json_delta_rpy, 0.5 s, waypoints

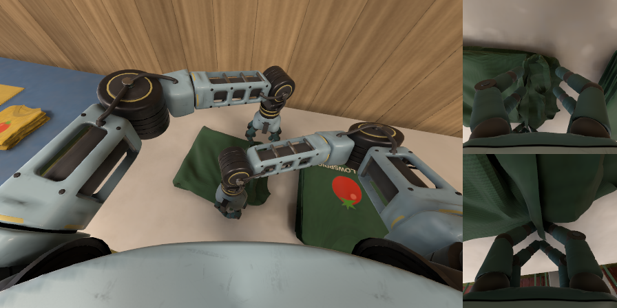R 233 4 21, -21 5 -98, -45 -89 4, 1, tips 19 -8 131, 19 9 132, -19 4 131, -19 -5 131. L 465 -111 86, 0 0 -100, -26 -97 0, 46, tips 19 31 131, 19 -31 131, -19 -31 131, -19 31 131. Base. Head 0 58. Camera 123 -1 539, 53 0 -85, 0 -100 0

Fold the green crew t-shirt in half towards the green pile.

{"right": {"position": {"x": 1.3, "y": -19.0, "z": 18.3}, "rotation": {"roll": 0.1, "pitch": -0.2, "yaw": 1.2}, "grip": 0.00, "thumb": {"thumb_x": -0.1, "thumb_y": 30.4, "thumb_z": -19.8}, "index": {"index_x": 0.0, "index_y": -44.3, "index_z": -36.9}, "middle": {"middle_x": 0.0, "middle_y": -39.9, "middle_z": -36.2}, "ring": {"ring_x": 0.0, "ring_y": 40.8, "ring_z": -35.4}}, "left": {"position": {"x": 0.0, "y": -0.1, "z": 0.0}, "thumb": {"thumb_x": 0.0, "thumb_y": -0.2, "thumb_z": 0.0}, "index": {"index_x": 0.0, "index_y": 0.1, "index_z": 0.0}, "middle": {"middle_x": 0.0, "middle_y": 0.2, "middle_z": 0.0}, "ring": {"ring_x": 0.0, "ring_y": 0.2, "ring_z": -0.5}}, "base": {"forward": 0.1, "left": 0.1, "turn_left": 0.0}, "head": {"pan": 0.0, "tilt": -0.1}}
